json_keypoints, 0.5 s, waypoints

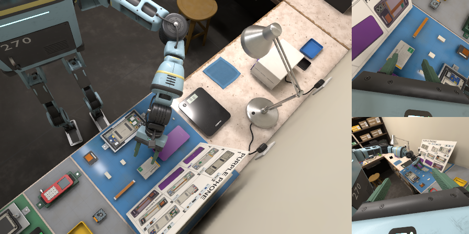R 376 -241 396, 29 92 -27, 95 -31 -2, 110. L 605 171 56, 37 -48 -80, -80 -60 -1, 64. Base. Camera 810 57 1027, -28 29 -91, 50 86 12
{"right": {"points": [340.7, -351.2, 428.6, 314.3, -221.0, 397.2, 437.8, -261.5, 394.7]}, "left": {"points": [560.9, 228.9, 151.5, 571.7, 146.3, 55.6, 638.4, 196.5, 56.2]}, "base": [0.0, 0.0, 0.000]}

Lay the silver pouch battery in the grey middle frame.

{"right": {"points": [340.7, -351.2, 428.7, 314.3, -221.1, 397.4, 437.8, -261.5, 394.8]}, "left": {"points": [619.0, 261.5, 151.6, 599.0, 180.6, 55.6, 679.6, 202.5, 56.8]}, "base": [0.1, 0.1, 0.000]}
